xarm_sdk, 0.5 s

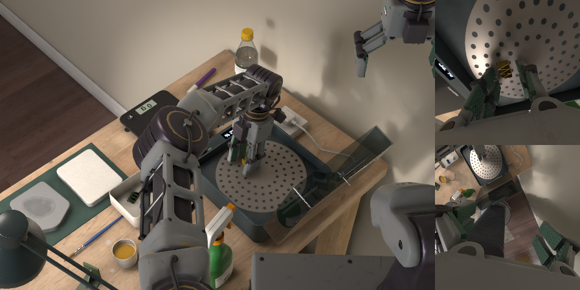R 504 -87 1453, 0 0 -100, 0 -100 0, 112. L 699 159 958, -14 14 -98, -74 -67 1, 43. Camera -297 175 2197, 64 3 -77, 3 -100 -1
right.set_servo_cartesian([503.9, -87.3, 1452.6, 180.0, 0.1, -0.1])
right.set_gripper_position(849)
left.set_servo_cartesian([699.0, 159.4, 958.4, 179.3, 11.8, -48.1])
left.set_gripper_position(323)

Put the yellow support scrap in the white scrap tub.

right.set_servo_cartesian([504.1, -87.4, 1452.5, 180.0, 0.0, -0.1])
left.set_servo_cartesian([699.5, 159.9, 957.1, 179.2, 11.8, -48.5])
left.set_gripper_position(94)
